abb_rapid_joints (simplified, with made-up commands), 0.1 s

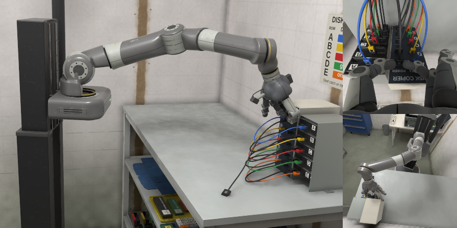R joints -10 70 -75 61 65 95 171, 841 -183 222, 45 21 -87, -34 94 5, 16, tips 0 -22 159, 30 108 170, 0 17 161, -30 100 173. Torso joints 773. Base. Camera 432 -1663 613, 0 97 -26, 100 2 5
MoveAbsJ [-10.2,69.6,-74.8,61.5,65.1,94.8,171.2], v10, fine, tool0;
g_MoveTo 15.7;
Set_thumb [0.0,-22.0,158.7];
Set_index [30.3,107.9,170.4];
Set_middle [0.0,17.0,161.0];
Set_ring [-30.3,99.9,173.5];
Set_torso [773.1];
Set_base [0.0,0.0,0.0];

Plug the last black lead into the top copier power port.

MoveAbsJ [-10.2,69.8,-75.1,61.0,65.3,94.7,172.6], v20, fine, tool0;
g_MoveTo 1.2;
Set_thumb [0.0,-14.8,155.3];
Set_index [30.3,107.8,170.7];
Set_middle [0.0,4.8,154.2];
Set_ring [-30.3,95.5,175.4];
Set_base [0.2,0.0,0.0];
